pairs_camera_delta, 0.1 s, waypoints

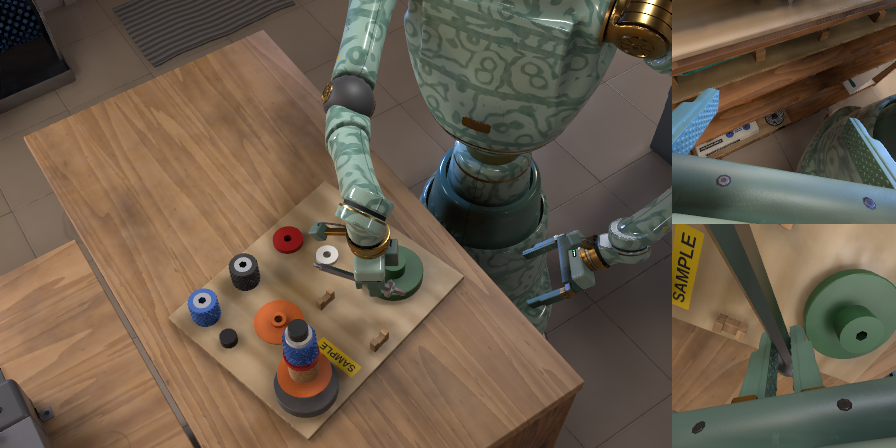R 67 104 1464, 11 60 79, 5 -80 60, 13. L 396 108 1717, -75 37 54, 6 -78 63, 110. Base. Camera 2196, -4 -60 -80

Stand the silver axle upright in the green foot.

R: position x=+12 y=-18 z=-4 rotation rx=-1.7 ry=-20.1 rz=-6.1 grip=-13 | L: position x=+0 y=+0 z=+0 | base forward=+0 left=-1 turn_left=+0.0
